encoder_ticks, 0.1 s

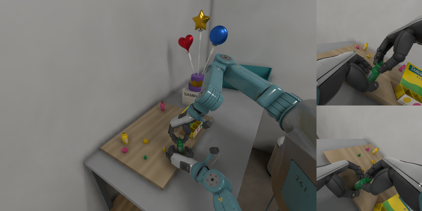R joints 142 61 -117 133 71 -83 94, 489 -273 90, -1 2 -100, 92 -40 -2, 15, tips 15 31 124, 24 61 126, 6 62 126. L joints 78 1 -86 92 7 -35 137, 489 -265 46, -13 -94 -33, -99 14 0, 40, tips 15 -19 124, 21 -75 125, 4 -74 125. Torso joints 175. Base. Camera 575 215 555, -2 -86 -51, -100 6 -7
3664,2743,712,3557,2853,1098,3123,15,15,31,124,24,61,126,6,62,126,2934,2054,1075,3090,2132,1648,3604,40,15,-19,124,21,-75,125,4,-74,125,175,0,0,2048

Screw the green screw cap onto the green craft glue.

3656,2836,725,3552,2868,1230,2829,1,16,43,121,23,54,124,6,56,123,2934,2054,1075,3090,2132,1648,3604,40,15,-19,124,21,-75,125,4,-74,125,175,0,0,2048
